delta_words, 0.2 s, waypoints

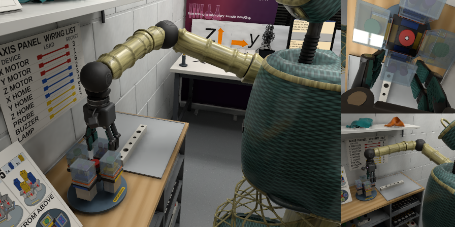R -199 500 698, 0 100 0, -96 0 29, 61. Camera 653, 2 48 88, 100 -3 0

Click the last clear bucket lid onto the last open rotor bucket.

R up 11
